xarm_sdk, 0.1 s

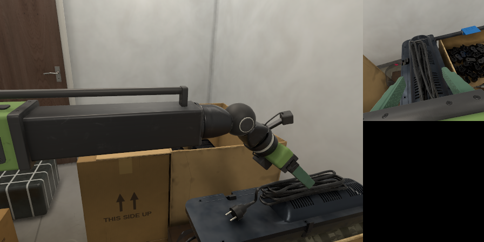R -38 -987 277, -6 -76 -65, -100 7 0, 85. Camera -406 -501 599, 87 -35 -33, -36 -93 4
arm.set_servo_cartesian([-37.9, -987.2, 277.4, 179.6, -49.6, -94.0])
arm.set_gripper_position(653)

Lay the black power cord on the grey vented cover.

arm.set_servo_cartesian([-38.2, -987.2, 305.8, 179.6, -49.7, -94.0])
